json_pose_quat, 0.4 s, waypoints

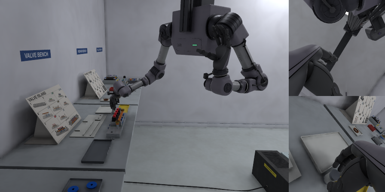R 284 -588 52, 0 0 -100, -11 -99 0, 33, tips 15 23 125, 23 71 125, 5 70 125, -11 40 66, -27 38 59. L 244 277 573, 76 -17 62, 61 -13 -78, 96, tips 15 12 123, 26 -105 124, 5 -106 125, -16 -106 122, -40 -102 103. Base. Camera 943 874 545, -53 -81 -24, -84 55 1
{"right": {"position": [0.284, -0.588, 0.052], "rotation": [0.001, -0.998, 0.058, 0.000], "gripper": 0.033, "thumb": [0.015, 0.023, 0.125], "index": [0.023, 0.071, 0.125], "middle": [0.005, 0.070, 0.125], "ring": [-0.011, 0.040, 0.066], "little": [-0.027, 0.038, 0.059]}, "left": {"position": [0.244, 0.277, 0.573], "rotation": [0.563, -0.270, 0.341, -0.703], "gripper": 0.096, "thumb": [0.015, 0.012, 0.123], "index": [0.026, -0.105, 0.124], "middle": [0.005, -0.106, 0.125], "ring": [-0.016, -0.106, 0.122], "little": [-0.040, -0.102, 0.103]}, "base": [0.000, 0.000, 0.000]}

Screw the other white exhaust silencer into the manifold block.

{"right": {"gripper": 0.021, "thumb": [0.015, 0.030, 0.125], "index": [0.022, 0.065, 0.125], "middle": [0.005, 0.063, 0.125], "little": [-0.027, 0.037, 0.059]}}
